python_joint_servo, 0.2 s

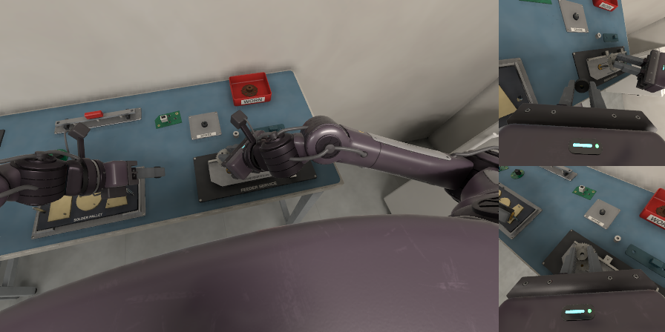R joints 28 51 -56 131 -38 -48 -102, 423 -31 99, 55 44 -71, 63 -78 1, 21. L joints 85 82 -107 130 -33 3 117, 400 145 120, 27 -63 -73, -35 -77 54, 27. Torso joints 773. Base. Head -14 62. Camera 115 -14 614, 45 -11 -89, -24 -97 0
right.servo_j([0.488, 0.881, -0.978, 2.281, -0.659, -0.841, -1.787])
right.gripper.move(0.021)
left.servo_j([1.488, 1.427, -1.870, 2.272, -0.579, 0.054, 2.034])
left.gripper.move(0.027)
torso.move(0.773)
base.move(0.000, 0.000, 0.000)
head.move(-0.238, 1.089)

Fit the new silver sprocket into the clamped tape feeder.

right.servo_j([0.466, 0.902, -0.997, 2.289, -0.602, -0.838, -1.830])
right.gripper.move(0.000)
left.servo_j([1.487, 1.426, -1.870, 2.271, -0.579, 0.055, 2.034])
left.gripper.move(0.000)
